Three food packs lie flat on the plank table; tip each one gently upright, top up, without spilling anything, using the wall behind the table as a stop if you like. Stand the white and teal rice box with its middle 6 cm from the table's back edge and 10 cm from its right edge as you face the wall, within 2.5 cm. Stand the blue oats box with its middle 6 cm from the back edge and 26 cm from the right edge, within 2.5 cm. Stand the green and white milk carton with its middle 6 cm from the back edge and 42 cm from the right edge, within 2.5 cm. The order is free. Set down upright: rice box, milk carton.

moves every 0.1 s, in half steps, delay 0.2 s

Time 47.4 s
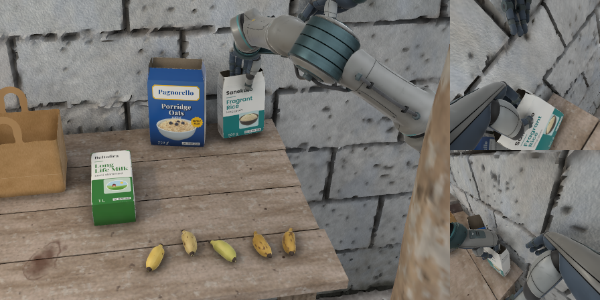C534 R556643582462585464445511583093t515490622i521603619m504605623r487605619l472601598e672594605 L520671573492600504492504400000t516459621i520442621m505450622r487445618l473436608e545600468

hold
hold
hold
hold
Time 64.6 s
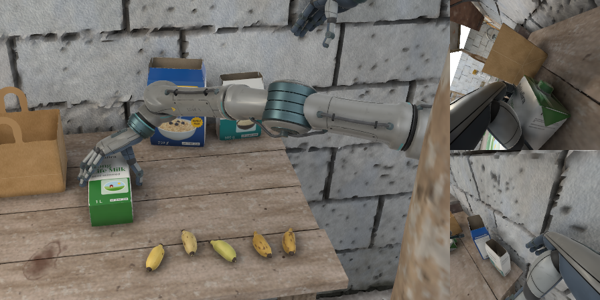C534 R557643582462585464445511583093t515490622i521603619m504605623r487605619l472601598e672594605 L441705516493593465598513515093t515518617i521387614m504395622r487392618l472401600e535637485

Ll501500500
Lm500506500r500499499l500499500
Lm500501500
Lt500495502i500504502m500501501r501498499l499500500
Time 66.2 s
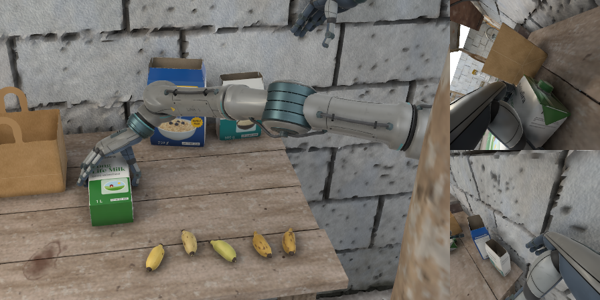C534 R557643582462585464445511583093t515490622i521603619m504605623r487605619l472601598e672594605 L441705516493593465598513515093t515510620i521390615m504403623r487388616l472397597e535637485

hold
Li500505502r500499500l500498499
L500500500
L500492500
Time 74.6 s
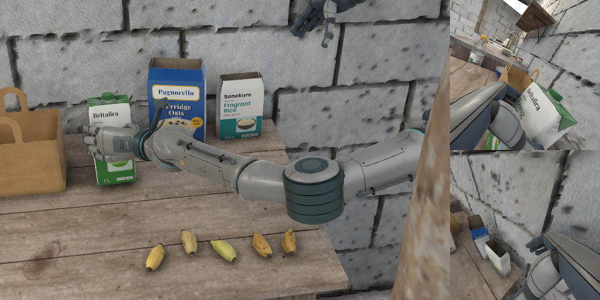C534 R556643582462585464445511583093t515490622i521603619m504605623r487605619l472601598e672594605 L442676526472535589596505528085t514505623i520401620m503408624r487407621l472403601e542645434

hold
hold
hold
hold
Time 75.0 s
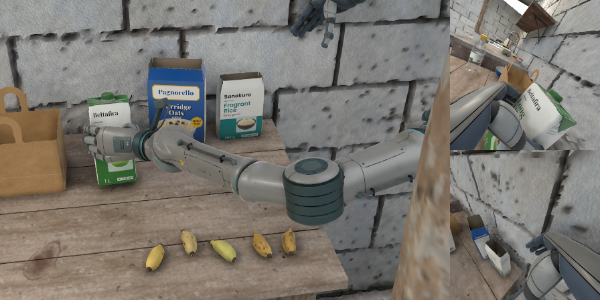C534 R556643582462585464445511583093t515490622i521603619m504605623r487605619l472601598e672594605 L442676526472535589596504528085t514505623i520401620m503408624r487407621l472403601e542645434

L503494500
hold
hold
hold
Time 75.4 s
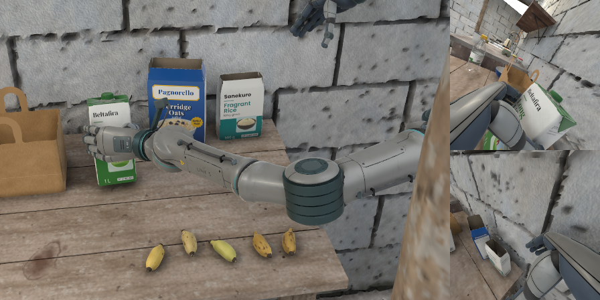C534 R556643582462585464445511583093t515490622i521603619m504605623r487605619l472601598e672594605 L442675526472535589596504528085t514505623i520401620m503408624r487407621l472403601e542645434

L501494504
L500492513
L498490528501500502500
L495488541503500500500
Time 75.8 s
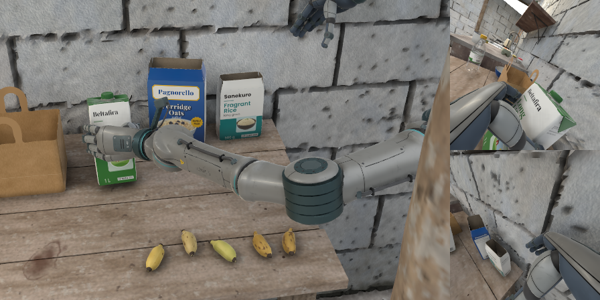C534 R556643582462585464445511583093t515490622i521603619m504605623r487605619l472601598e672594605 L441675527472535589596504528085t514505623i520401620m503408624r487407621l472403601e542645434

L493488550503500500500
L491488555504500502500
L491490557504498502500
L492492559504498502500
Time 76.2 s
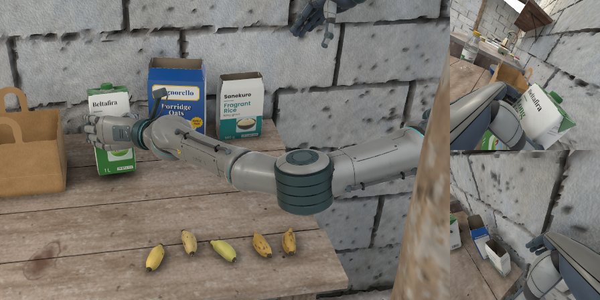C534 R556643582462585464445511583093t515490622i521603619m504605623r487605619l472601598e672594605 L440674536472533590596504528085t514505623i520401621m502408624r487407621l472403601e539645440

L492492559504500502500
L492496556504500502500
L492494556504500502500
L492494556506500500500
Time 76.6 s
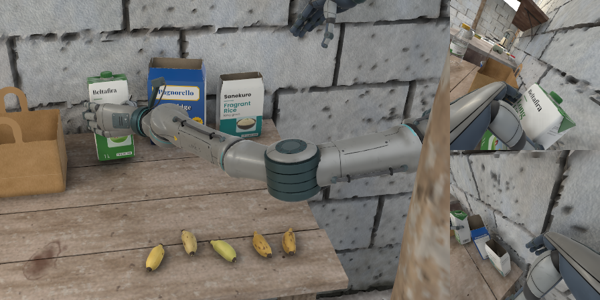C534 R556643582462585464445511583093t515490622i521603619m504605623r487605619l472601598e672594605 L437673549472530591596505528085t514505623i520401621m502408624r487407621l472403601e535647452

L493494548t504468500r500503500
L495494538
L497494524501498502500
L500494513
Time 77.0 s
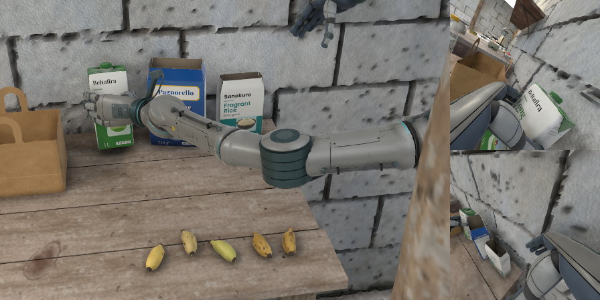C534 R556643582462585464445511583093t515490622i521603619m504605623r487605619l472601598e672594605 L435673561472528592596504528085t513505623i520401621m502408624r487407621l472403601e534650463

Lr501504501
hold
L502494499
Lt506467500r500503500
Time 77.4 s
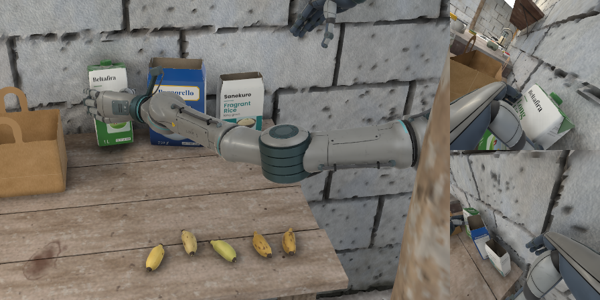C534 R556643582462585464445511583093t515490622i521603619m504605623r487605619l472601598e672594605 L435673563471527592596504529085t513505623i520402621m502408624r487407621l472403601e534650468

hold
hold
L504498499
L504502499
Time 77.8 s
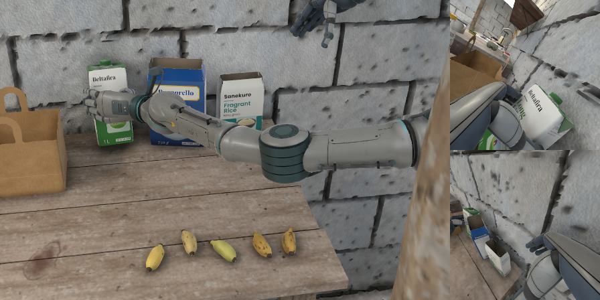C534 R556643582462585464445511583093t515490622i521603619m504605623r487605619l472601598e672594605 L434673563471527592596504529085t513505623i520402621m502408624r487408621l472403601e534650468

L502504499
L502504499
L502504499
L503504497
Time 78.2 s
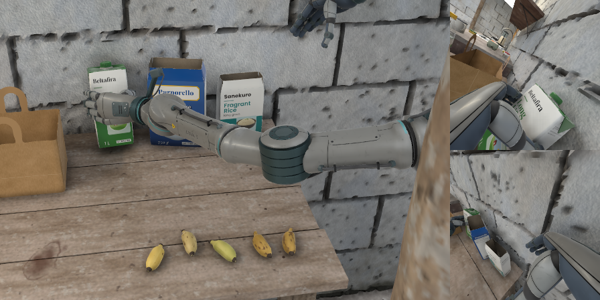C534 R556643582462585464445511583093t515490622i521603619m504605623r487605619l472601598e672594605 L434675563471527592596505529085t513505623i520402621m502408624r487408621l472403601e534651468

L503504497
L502504499
L502508499
L502496499
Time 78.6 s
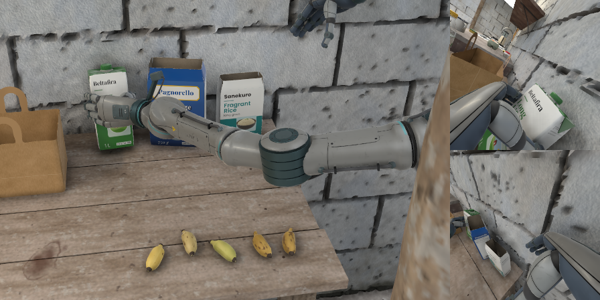C534 R556643582462585464445511583093t515490622i521603619m504605623r487605619l472601598e672594605 L435676563471527592596505529085t514505623i520402621m503408624r487408621l472403601e534653469

hold
hold
hold
Lt502467499m502517498r501503500
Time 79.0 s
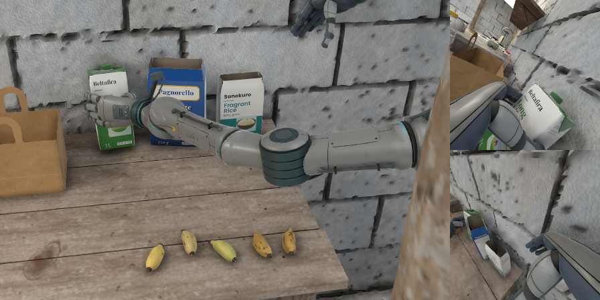C534 R556643582462585464445511583093t515490622i521603619m504605623r487605619l472601598e672594605 L435676563471527592596505529085t515505623i520402621m503408624r487408621l472403601e534653468

hold
hold
L503496497503500500500
L505498496504500502500
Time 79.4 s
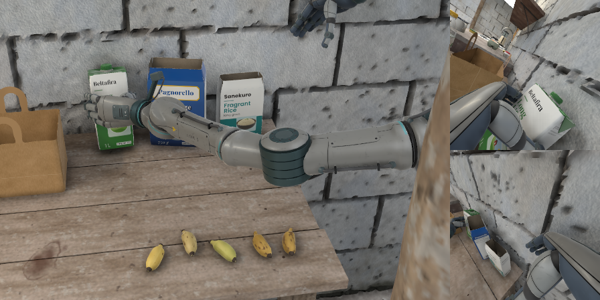C534 R556643582462585464445511583093t515490622i521603619m504605623r487605619l472601598e672594605 L435676563471527592596505529085t514505623i520402621m503408624r487408620l472403601e534653469

L507502489507500502500
L508504485510500502500
L508506485511500504500
L508508485511500504500
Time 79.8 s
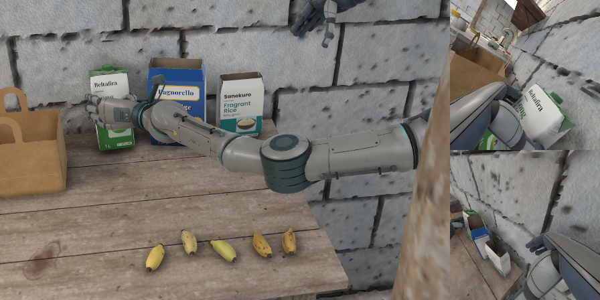C534 R556643582462585464445511583093t515490622i521603619m504605623r487605619l472601598e672594605 L435676562471524593596505529085t514505623i521402621m504408624r487408620l472403601e535655467

L508512485511500504500
L506512485510500505500
L507512486508500504500
L504512489507500502500
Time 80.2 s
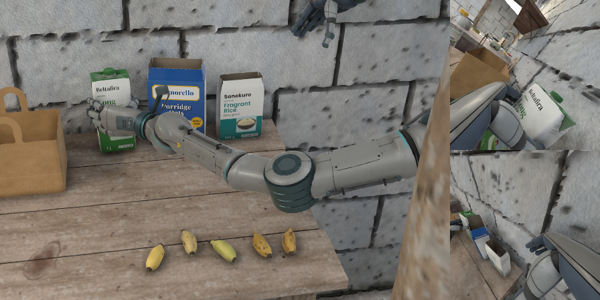C534 R556643582462585464445511583093t515490622i521603619m504605623r487605619l472601598e672594605 L437677558470515594595506530085t517505623i521402621m504408624r487408620l472403601e537663463

L501510492506500500500t499468500r500504500
L500510494503500500500e504512499
Lt497467500e500502500
L498508501500500500500
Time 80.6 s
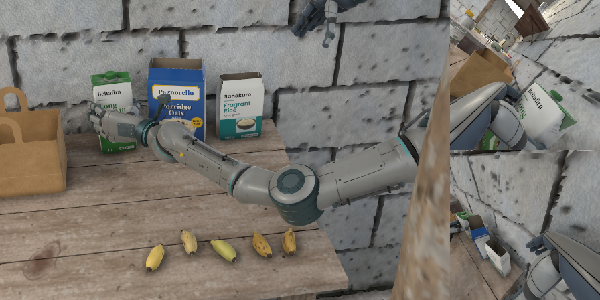C534 R557643582462585464445511583093t515490622i521603619m504605623r487605619l472601598e672594605 L438678556470510595595506530085t518505623i521402621m505409624r487409620l472403601e540669462

hold
Lt496467500m500516499
L498502501500500500500
hold
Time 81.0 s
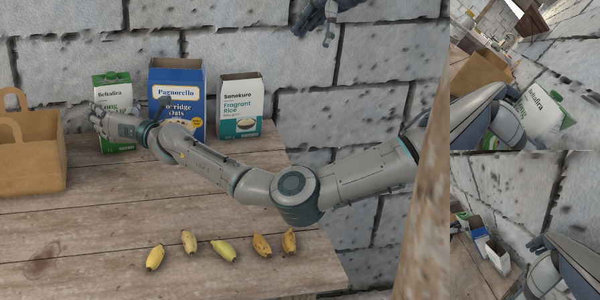C534 R557643582462585464445511583093t515490622i521603619m504605623r487605619l472601598e672594605 L438678556470509595595507530085t518505623i521402621m505409624r487409620l472403601e540670462

L498502501
hold
Lt497473500i500505501m500513499
Lt499490501i500502501m500505500r500501500
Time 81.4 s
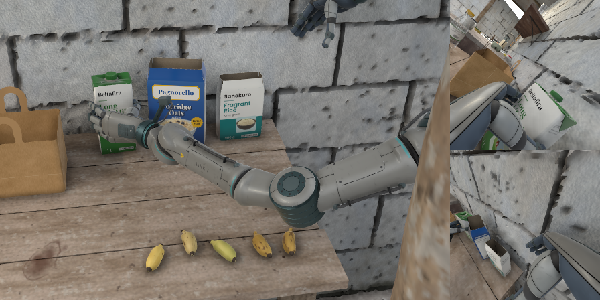C534 R556643582462585464445511583093t515490622i521603619m504605623r487605619l472601598e672594605 L438678556470509595595507530085t516505623i520402621m504409624r487409620l472403601e540670462

Lt500501500i500499500m500499500r500499500l500499500
Lt500503500i500498499m500497500r500497500l500498499
L500502503t500504499i500496499m500495500r500495500l500496498
Lt499508496i500492496m500485498r500488499l500493496
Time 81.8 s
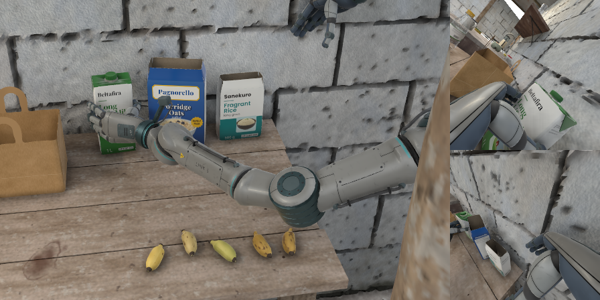C534 R556643582462585464445511583093t515490622i521603619m504605623r487605619l472601598e672594605 L438678555470509595595507530089t517507622i520400620m504407624r487408620l472403601e540670462

Lt499507496i501492496
Lt499502499i501496497
L500500497t499499501i501500500m500497499r500494498
L501500492
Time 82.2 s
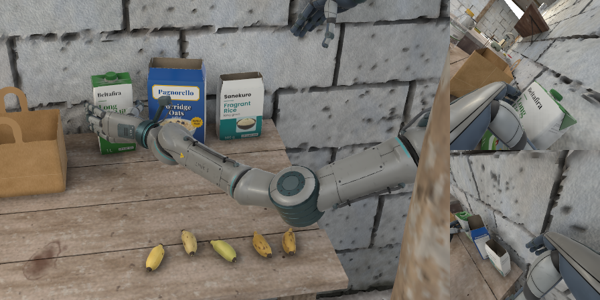C534 R556643582462585464445511583093t515490622i521603619m504605623r487605619l472601598e672594605 L438678556470509595595507530093t516515619i521392617m504393622r487396619l472396597e540670462

L504500483499500498500i500501501
L510498468496500498500i500501500
L515490453494500500500
L518480443493500498500
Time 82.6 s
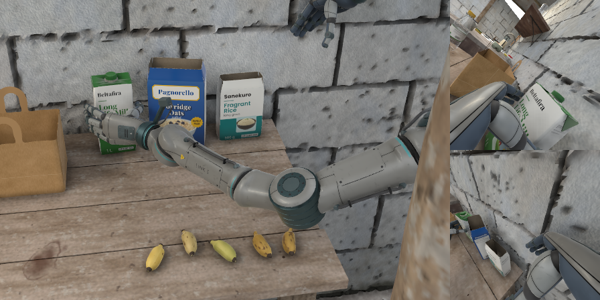C534 R556643582462585464445511583093t515490622i521603619m504605623r487605619l472601598e672594605 L439679553470510595595507530093t515513620i521393618m504392622r487392618l472396597e540670460

L519474442490500498500
L516468450487500498500
L512466461485502497500
L508468469485502497500
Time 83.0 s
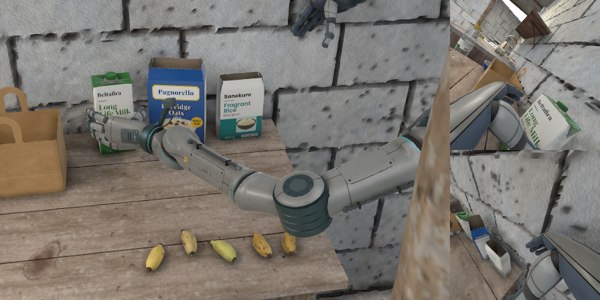C534 R556643582462585464445511583093t515490622i521603619m504605623r487605619l472601598e672594605 L442674541469516594595507530093t515513620i521393617m504392622r487392618l472396597e540661446

L508468472485500497500
L506468476485500497500
L508468478485500497500
L506470479485502497500
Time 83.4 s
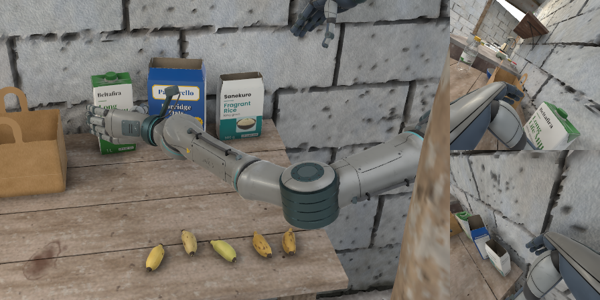C534 R556643582462585464445511583093t515490622i521603619m504605623r487605619l472601598e672594605 L445668535470527591595509529093t515513620i521393617m504392622r487392618l472396597e541649437

L506472479487502498500
L506472479487500498500
L506474482487500498500
L504480486490500498500
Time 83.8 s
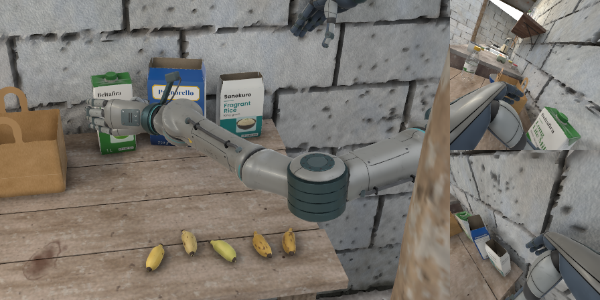C534 R556643582462585464445511583093t515490622i521603619m504605623r487605619l472601598e672594605 L446662530471537588596510528093t515513620i521393617m504392622r487392618l472396597e542642433

L504486492493502498500
hold
hold
L500500500
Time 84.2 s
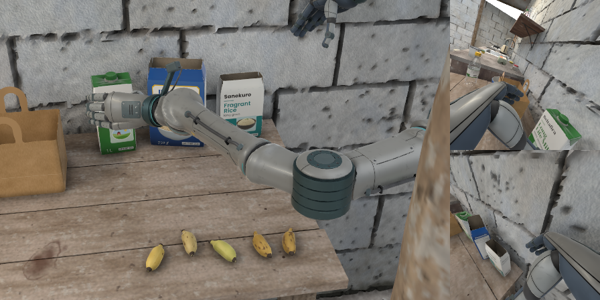C534 R556643582462585464445511583093t515490622i521603619m504605623r487605619l472601598e672594605 L447658527472543586596510527093t515513620i521393617m504392622r487392618l472396597e543639430

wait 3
L499500498
L497502500
L497502500
hold
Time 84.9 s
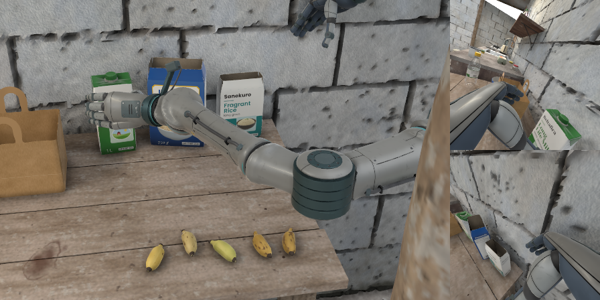C534 R556643582462585464445511583093t515490622i521603619m504605623r487605619l472601598e672594605 L447658527472543586596510527093t515513620i521393617m504392622r487392618l472396597e544638430

hold
hold
hold
hold
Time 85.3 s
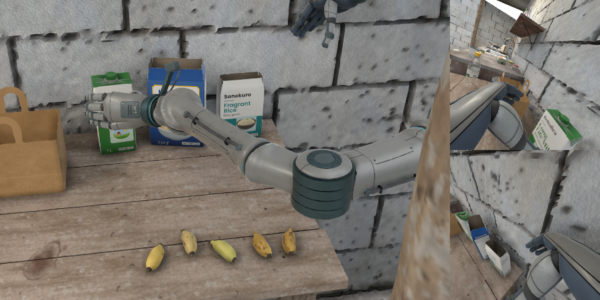C534 R556643582462585464445511583093t515490622i521603619m504605623r487605619l472601598e672594605 L447658527472543586596510527093t515513620i521393617m504392622r487392618l472396597e543638430

hold
hold
hold
hold
